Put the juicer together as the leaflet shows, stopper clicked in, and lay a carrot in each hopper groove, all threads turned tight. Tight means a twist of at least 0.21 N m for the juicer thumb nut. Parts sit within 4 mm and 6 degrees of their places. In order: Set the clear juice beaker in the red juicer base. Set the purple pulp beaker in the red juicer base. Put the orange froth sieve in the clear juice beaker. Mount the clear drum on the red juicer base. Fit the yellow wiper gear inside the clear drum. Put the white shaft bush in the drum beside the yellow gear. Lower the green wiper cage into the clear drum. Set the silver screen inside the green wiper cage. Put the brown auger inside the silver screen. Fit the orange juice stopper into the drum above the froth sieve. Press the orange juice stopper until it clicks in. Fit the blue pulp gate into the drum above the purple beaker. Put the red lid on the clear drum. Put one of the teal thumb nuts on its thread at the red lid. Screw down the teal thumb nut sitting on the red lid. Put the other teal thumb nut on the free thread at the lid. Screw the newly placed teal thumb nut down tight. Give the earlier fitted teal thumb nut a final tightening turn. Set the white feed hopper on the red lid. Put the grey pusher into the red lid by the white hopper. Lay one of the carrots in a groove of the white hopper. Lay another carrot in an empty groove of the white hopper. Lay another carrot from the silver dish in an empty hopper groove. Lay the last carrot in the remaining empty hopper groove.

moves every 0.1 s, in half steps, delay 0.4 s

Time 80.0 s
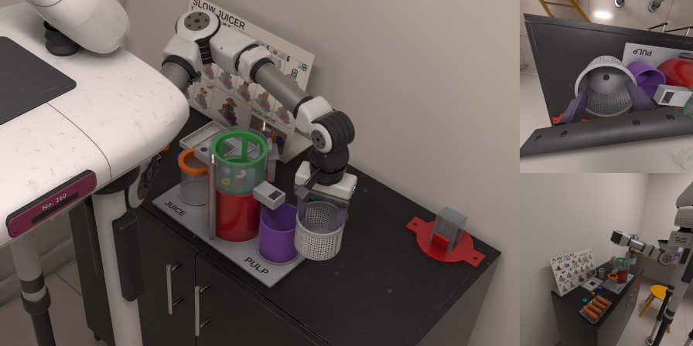C540 R539766527500600501407500537069e474699589

R447420555
R445428558
R440438564
R434452570
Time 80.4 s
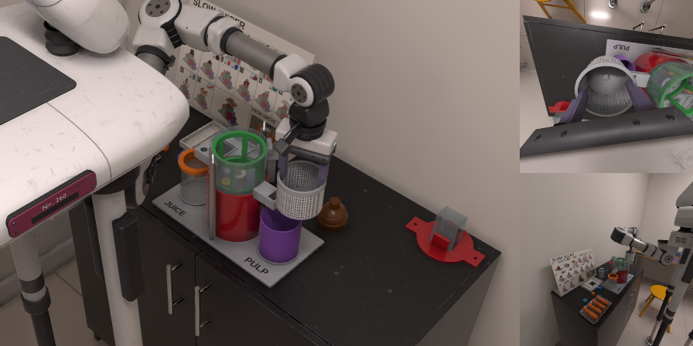C540 R528748538500600501407500537069e456694591

R431466575
R429480576e405514487
R433496572e403504478
R450520552e428512483
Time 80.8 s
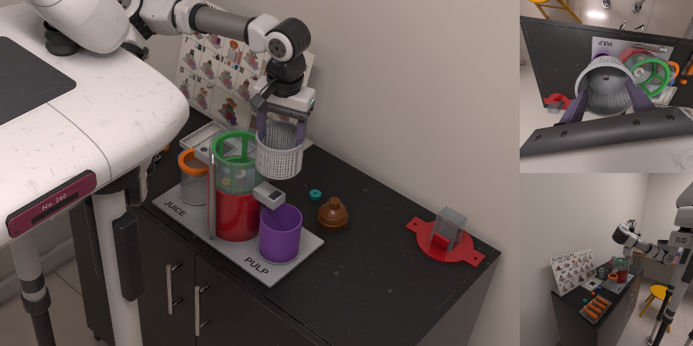C540 R517733550500600501407500537069e439693592

R470544529e451510487
R490554512e469496487
R497550503e482498493
R500530500e494500498
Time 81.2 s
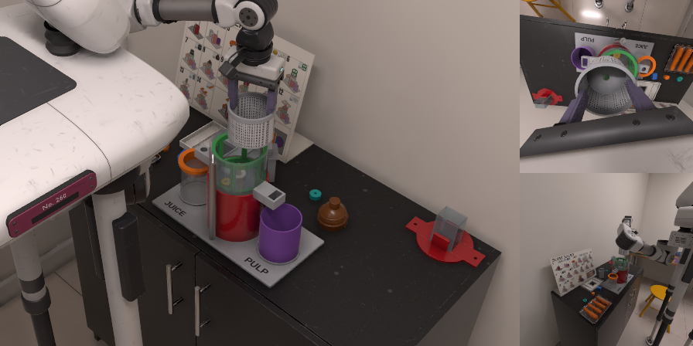C540 R502728565500600500407500537069e419696589

Re499504502
hold
hold
hold
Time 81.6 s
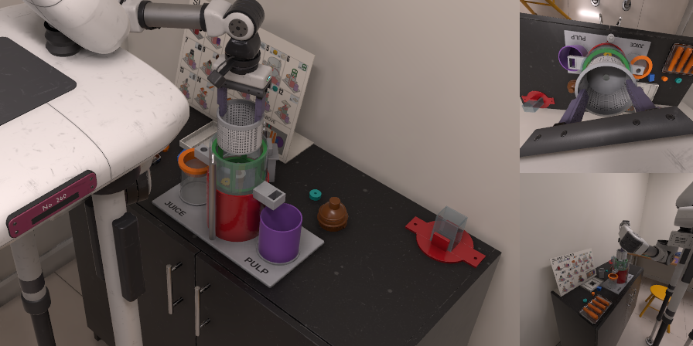C540 R498738569500600500407500537069e411697587

hold
R500508500
R500518500
R500526500
R500530500
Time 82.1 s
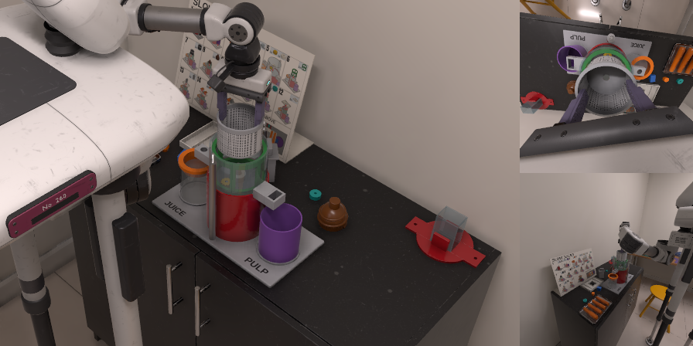C540 R498740569500600501407499537069e411697587

R498540499
R498552499
R500558500
R500554500
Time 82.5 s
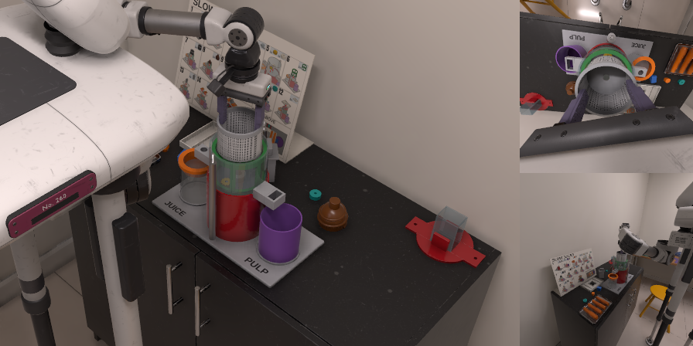C540 R498743569500600500407500537069e411699588

R500542500
R500530500
R500514500
R500504500
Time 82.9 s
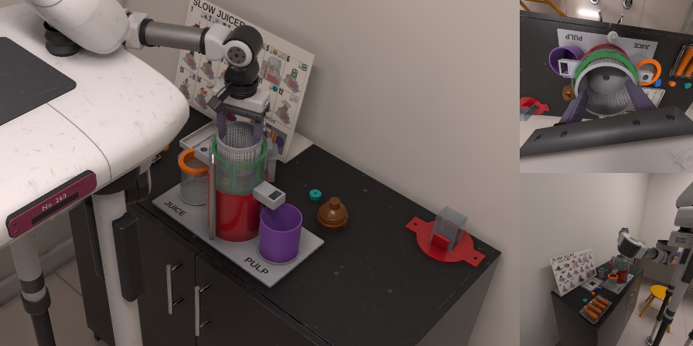C540 R498752569500600500407499537069e410704589

hold
hold
R500500500500500500490
R500500500500500500490
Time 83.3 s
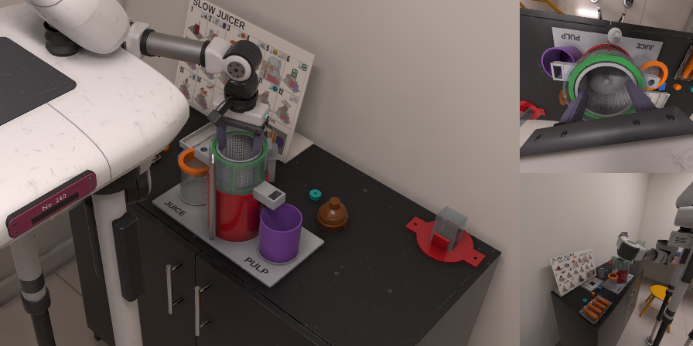C540 R498760569500600500407499537069e410707590

R500500500500500500490
hold
hold
R500500500500500500496
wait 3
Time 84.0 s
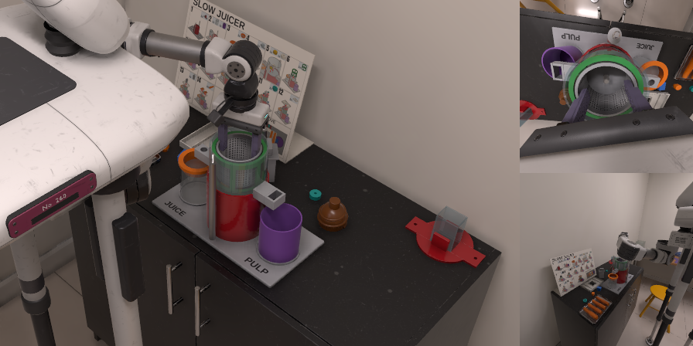C540 R498760569500600501407499537059e410707590

hold
hold
hold
R500470500
R503440500500500500489
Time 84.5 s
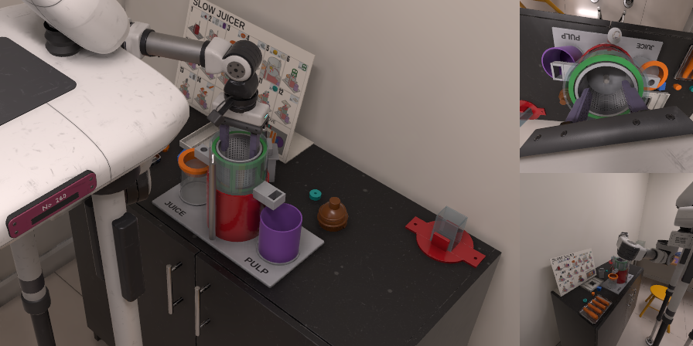C540 R498760569500600501407499537055e410707590

R510420501e512456492
R524420502500498500500e528452495
R561446505500494500500
R596482508500490500500
R611514508500490500500
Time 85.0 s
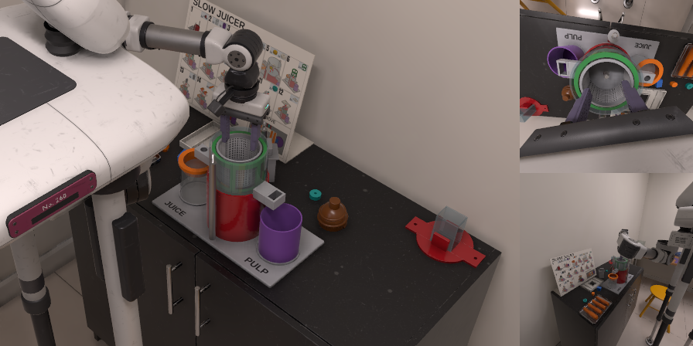C540 R498754569500600501407500537055e411704589

R608534509500490500500
R594558507500492500500
R581578507501492498500
R571592506501494498500
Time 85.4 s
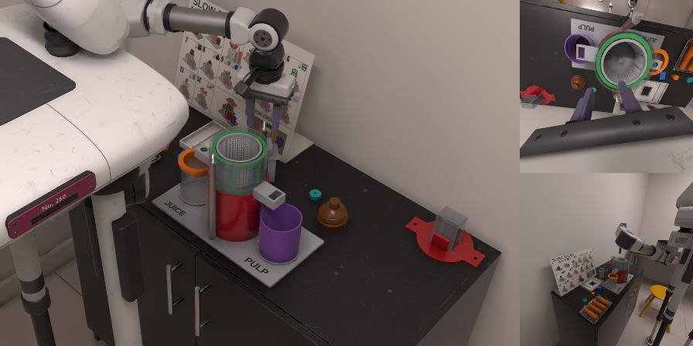C540 R513743570500600500405499532044e423696590

R564598505501494498500
R561600505500494500500
R560600507498494499500
R560600507500494497500
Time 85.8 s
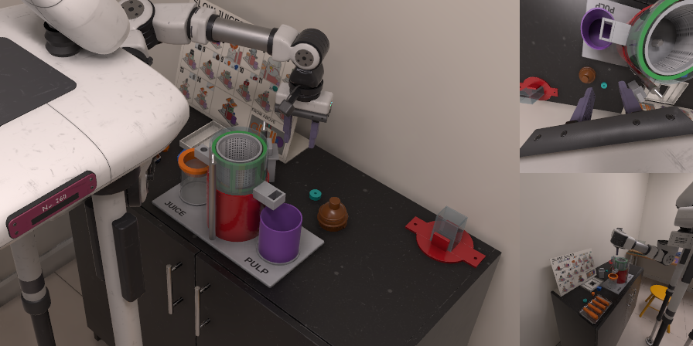C540 R532756572499600501404499527044e443698594

R557596504501496498500
R548578502501496498500
R534558503
R517532502
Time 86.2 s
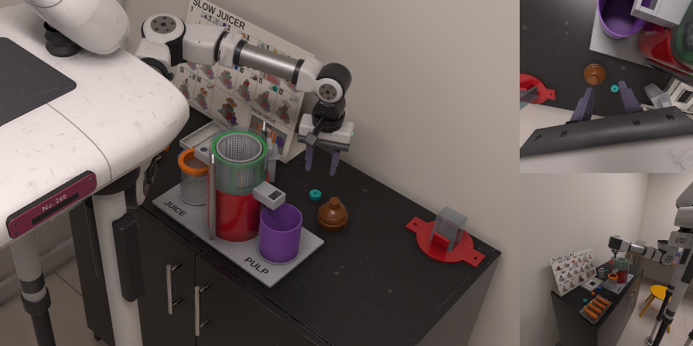C540 R545776573499600500403499523044e457708595

R504512501
hold
R500500500
R500504500500498500500
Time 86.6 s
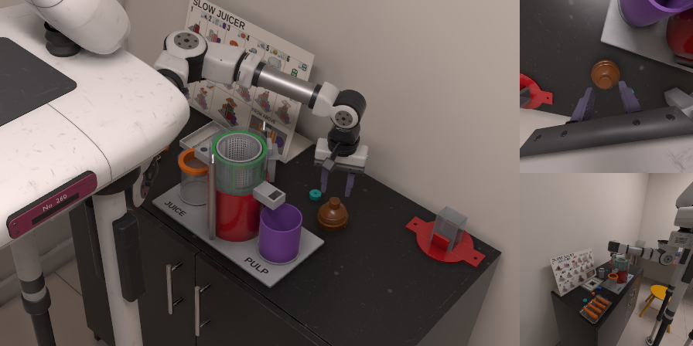C540 R554791574499600501402499520044e467717595

R500520500500494500500
R500536500500490500500
R500544500500492500500
R500540500
R500524500
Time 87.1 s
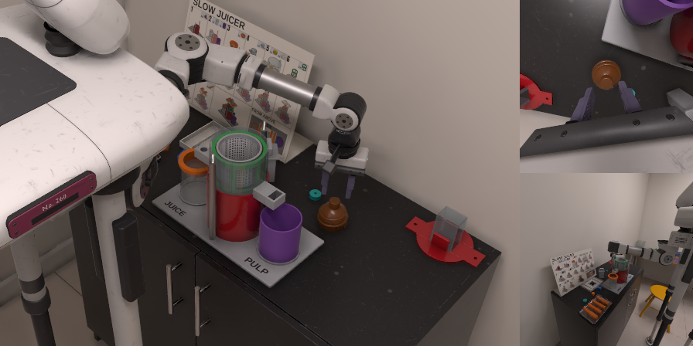C540 R554792574500600501402499520044e468718594

hold
hold
R500498500500500500474
hold
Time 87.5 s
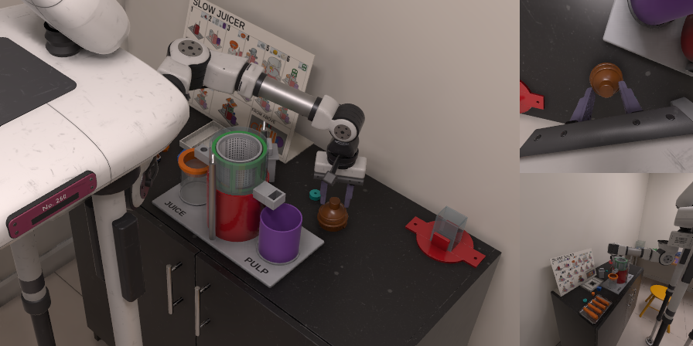C540 R554800574499600501401499515044e469722595

R500500500
hold
hold
hold
hold
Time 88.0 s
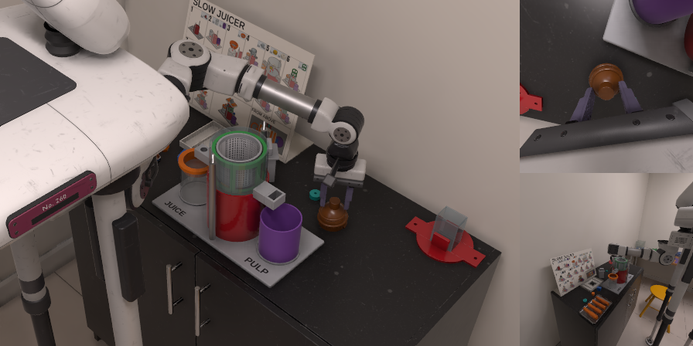C540 R554801574500600501401499515044e469722595

hold
R496472499500500500504
R490440499
R477412499
R461400496
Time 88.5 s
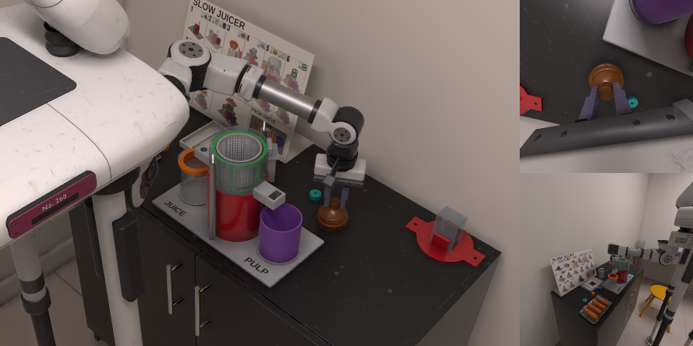C540 R554801574500600501401499515025e469722595

R453396497500502500500
R450396497
R449396495499502502500
R449396495499502502500
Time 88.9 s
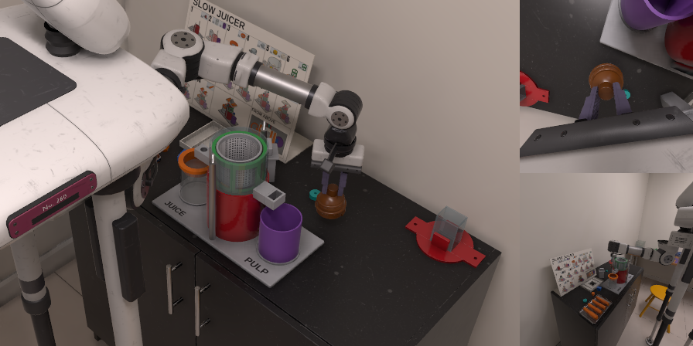C540 R551788573500600501401500515025e466717595

R450398497
R450398497500502500500
R450396497
R446398496500504500500
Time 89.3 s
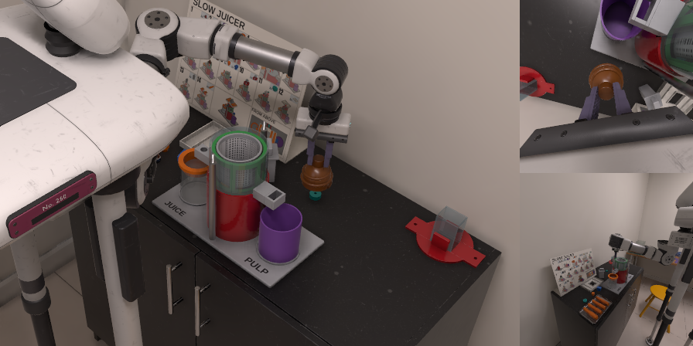C540 R540766572500600501401500516025e454705595

R436408495
R422422496499504502500
R406444493
R396466492499504502500
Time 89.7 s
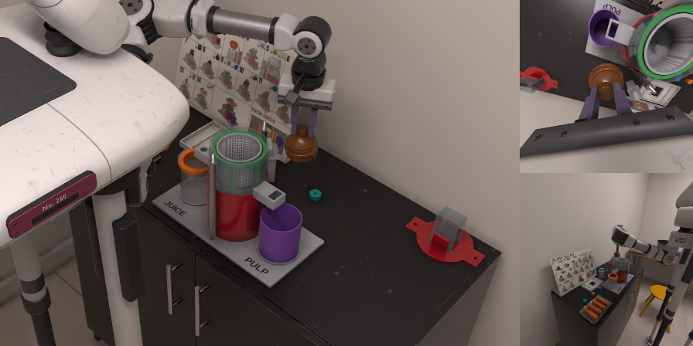C540 R530744572500600501402500518025e443695592

R403494493
R419518496500504500500
R450544497
R479560497
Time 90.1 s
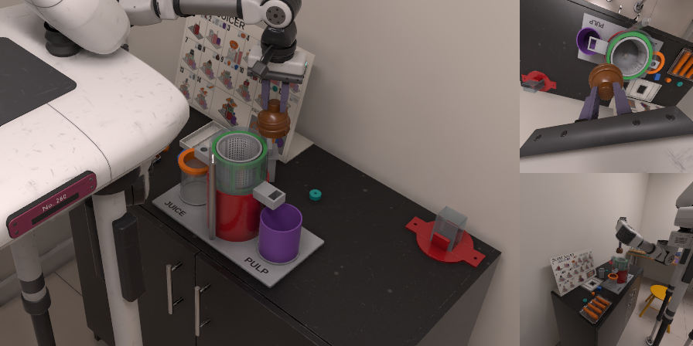C540 R515731570500600500402500520025e429689589

R496568499e490524505
R500568500
R500562500
R500552500
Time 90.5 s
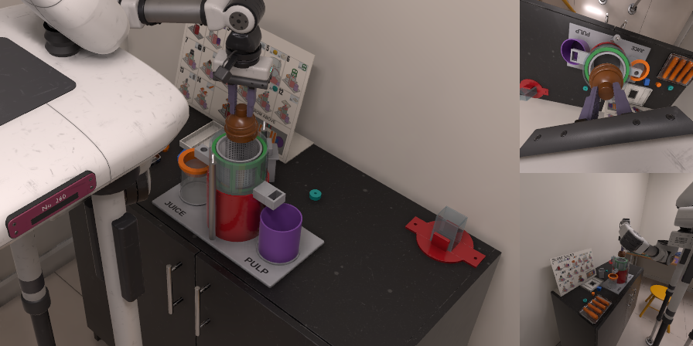C540 R498733569500600501403500523025e412695587

R500530500
R500510500
hold
hold
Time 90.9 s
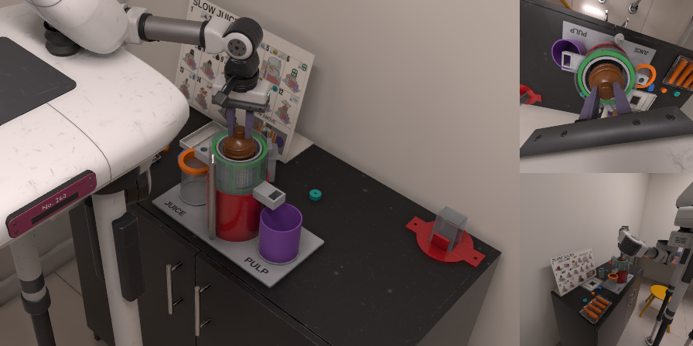C540 R498749569500600500403500523025e410701588

R500506500
R500516500
R500520500
R500518500
R500518500
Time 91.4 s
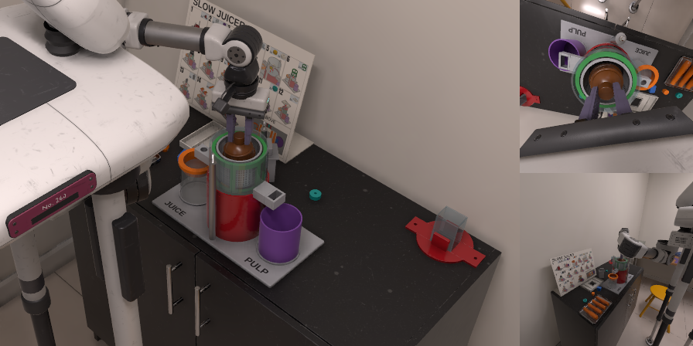C540 R498752569500600500403500523025e410703589

R500518500
R500518500
R500516500
R500510500
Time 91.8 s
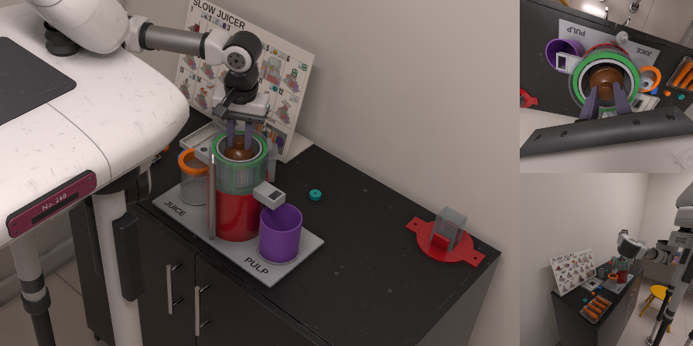C540 R498756569500600500403500523025e410704589

hold
hold
R500500500500500500511
hold
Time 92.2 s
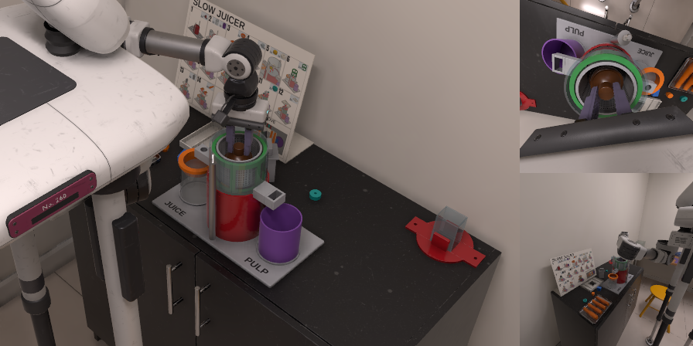C540 R498760569500600500403500523025e410706589

hold
hold
hold
hold
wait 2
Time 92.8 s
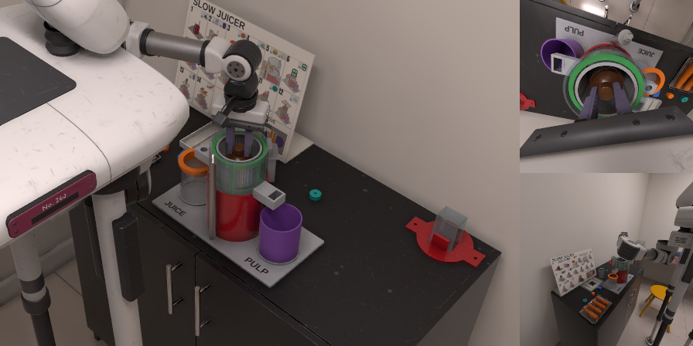C540 R498760569500600500403500523033e410707589

R500472500
R499442502
R495422506
R487422515500502500500
R468450544500506500500
R447486571499510502500e443516477
